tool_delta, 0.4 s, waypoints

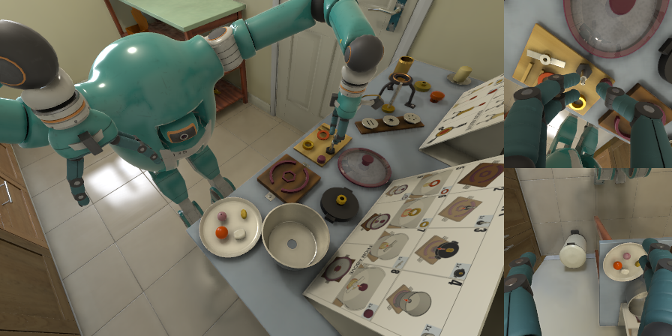R -277 347 262, 0 100 0, 72 0 69, 126, tips 0 -75 146, 12 74 147, -12 74 147. L 227 472 483, 0 100 -1, -22 0 -98, 19, tips 0 19 145, 12 -18 146, -12 -18 146. Base. Camera 1422, -4 79 62, 100 5 0

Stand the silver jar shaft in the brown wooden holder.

R500500500 L496493543500500500498t500499500i500501500m500501500 B500500500
